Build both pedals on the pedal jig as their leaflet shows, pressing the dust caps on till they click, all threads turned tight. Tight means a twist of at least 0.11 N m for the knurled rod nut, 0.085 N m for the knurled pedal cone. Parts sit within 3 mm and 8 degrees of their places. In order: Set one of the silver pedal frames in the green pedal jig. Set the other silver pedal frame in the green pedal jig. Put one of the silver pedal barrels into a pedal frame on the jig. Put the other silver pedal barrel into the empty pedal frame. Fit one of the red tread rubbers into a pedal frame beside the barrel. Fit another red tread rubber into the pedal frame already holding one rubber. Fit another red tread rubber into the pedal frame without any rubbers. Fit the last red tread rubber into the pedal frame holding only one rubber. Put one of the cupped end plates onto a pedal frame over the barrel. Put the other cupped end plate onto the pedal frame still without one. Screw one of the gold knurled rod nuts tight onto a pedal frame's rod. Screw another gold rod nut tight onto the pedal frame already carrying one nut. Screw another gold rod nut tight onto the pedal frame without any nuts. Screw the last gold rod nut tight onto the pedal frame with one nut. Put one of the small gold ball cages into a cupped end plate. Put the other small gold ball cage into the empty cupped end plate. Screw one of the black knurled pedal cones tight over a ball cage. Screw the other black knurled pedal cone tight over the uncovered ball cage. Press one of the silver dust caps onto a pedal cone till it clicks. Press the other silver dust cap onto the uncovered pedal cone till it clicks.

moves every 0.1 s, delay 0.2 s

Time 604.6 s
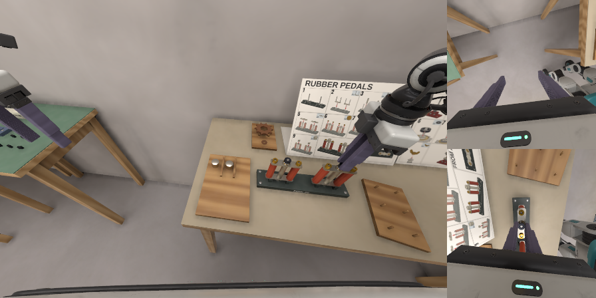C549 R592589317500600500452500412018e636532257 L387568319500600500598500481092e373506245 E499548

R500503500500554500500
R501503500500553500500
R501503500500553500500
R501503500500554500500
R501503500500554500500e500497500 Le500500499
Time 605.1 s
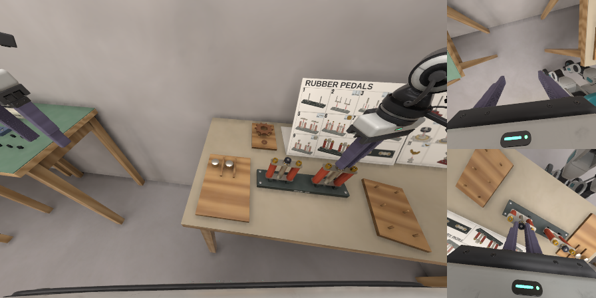C549 R592589317500600500401500486018e636533257 L387568319500600500598500481092e373506245 E499548

R501503500500553500500
R501503501500553500500
R501503501500554500500
R501503500500554500500
R501503500500554500500
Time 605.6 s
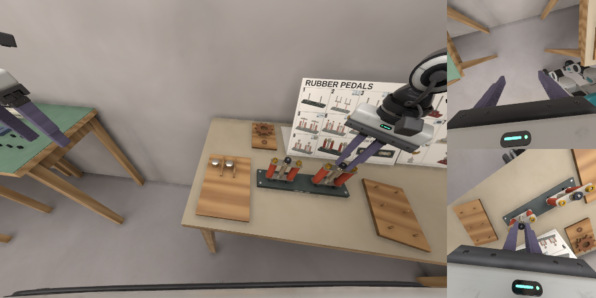C549 R592589317500600501437499578018e636532257 L387567319500600500598500481092e373506245 E499548

R501503500499554500500
R501503500499553500500e499498501
R501503500500550500500 Le499502500
R501503500500544500500
R501502500499530499500
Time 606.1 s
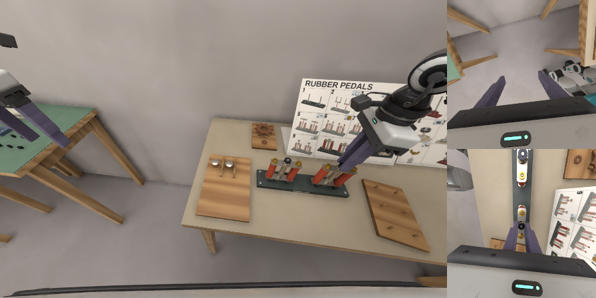C549 R592589317500600501543499590018e636532257 L387568319500600500598500481092e373507246 E499548

R501502500499513499500
R501502500500503500500
hold
hold
R501501500500500500510
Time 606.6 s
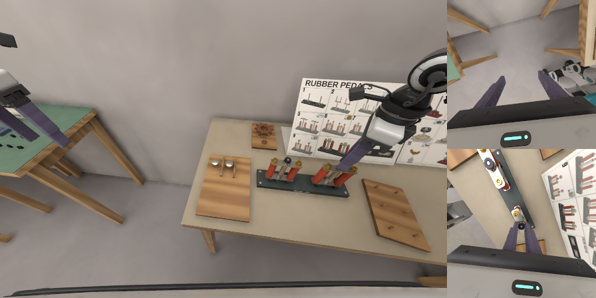C549 R592589317500600500566500575018e636532257 L387568319500600500598500481092e373507246 E499548

R501500500500500500509
hold
R501499500500496499500
R500499500500483500500
R499500501500468500500e499497499
R500500500500456500500
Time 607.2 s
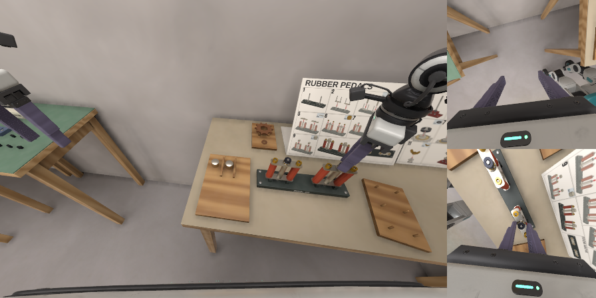C549 R592589317500600500565500576028e636532257 L387568319500600500598500481092e373507245 E499548

R500500500500449500500
R500500500500447500500
R499500500500447500500
R499500500500446500500
R500500500500446500500
